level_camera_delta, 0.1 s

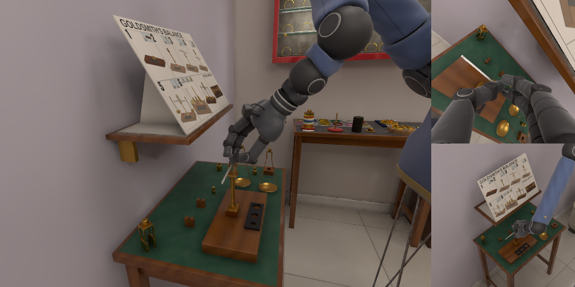R 40 236 580, -57 76 30, -23 -50 83, 0, tips 0 -9 176, 15 6 176, -15 9 178. Base. Camera 462, -1 33 94, 100 4 0

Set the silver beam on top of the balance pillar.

R495503502495500488500t500504498i500500500m500492497 B500500500
